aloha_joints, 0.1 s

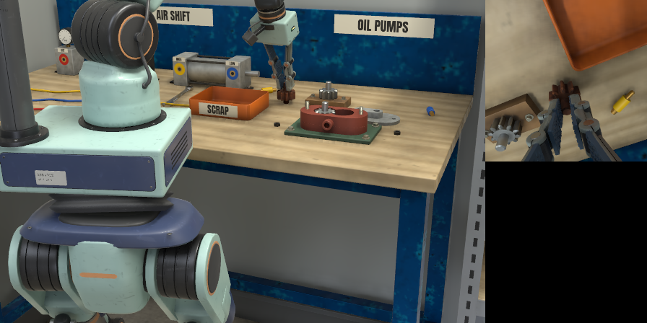R joints 33 37 14 100 -19 24 16, 592 -232 60, 33 -13 -94, 40 92 1, 13. Torso joints 358. Camera -1048 -367 487, 92 14 -36, 14 -99 -2
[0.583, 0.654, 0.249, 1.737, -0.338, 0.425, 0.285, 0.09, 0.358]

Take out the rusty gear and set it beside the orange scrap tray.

[0.585, 0.660, 0.252, 1.730, -0.335, 0.434, 0.281, 0.20, 0.357]
